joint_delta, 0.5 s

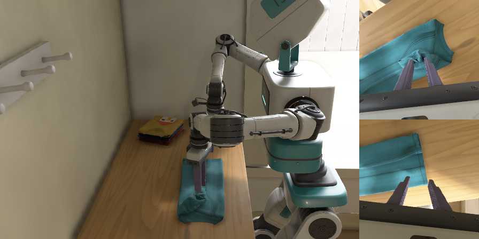R joints 114 40 -123 131 -89 65 -75, 337 -151 90, 4 2 -100, -33 -95 -3, 52. L joints 106 38 -115 118 -87 71 58, 384 147 84, 1 1 -100, 33 94 1, 30. Torso joints 335. Base. Camera 329 1361 887, 9 -91 -40, -100 -8 -4

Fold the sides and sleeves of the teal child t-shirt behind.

R485490504511502505360500 L482486480478487474652500 T499 B500500500
